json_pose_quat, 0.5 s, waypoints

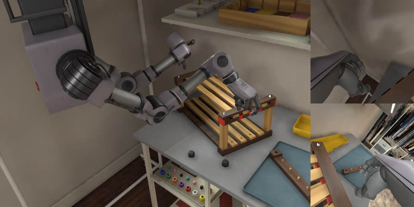R 624 -259 246, 2 -2 -100, 50 -87 3, 42, tips 15 18 124, 23 75 126, 5 75 125, -11 40 66, -27 38 59. L 623 269 239, 25 -1 -97, -15 -99 -2, 42, tips 15 -18 124, 23 -76 125, 5 -75 125, -11 -40 66, -27 -38 59. Base. Camera -35 -1016 924, 29 79 -54, 91 -41 -11
{"right": {"position": [0.624, -0.259, 0.246], "rotation": [0.011, 0.966, 0.258, 0.009], "gripper": 0.042, "thumb": [0.015, 0.018, 0.124], "index": [0.023, 0.075, 0.126], "middle": [0.005, 0.075, 0.125], "ring": [-0.011, 0.040, 0.066], "little": [-0.027, 0.038, 0.059]}, "left": {"position": [0.623, 0.269, 0.239], "rotation": [0.003, -0.989, 0.075, -0.125], "gripper": 0.042, "thumb": [0.015, -0.018, 0.124], "index": [0.023, -0.076, 0.125], "middle": [0.005, -0.075, 0.125], "ring": [-0.011, -0.040, 0.066], "little": [-0.027, -0.038, 0.059]}, "base": [0.000, 0.000, 0.000]}

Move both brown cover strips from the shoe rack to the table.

{"right": {"position": [0.657, -0.198, 0.243], "rotation": [0.016, 1.000, -0.009, 0.005], "index": [0.023, 0.076, 0.126], "little": [-0.028, 0.038, 0.059]}, "left": {"position": [0.654, 0.201, 0.242], "rotation": [0.018, -1.000, 0.019, -0.005], "ring": [-0.012, -0.040, 0.065], "little": [-0.027, -0.037, 0.059]}}
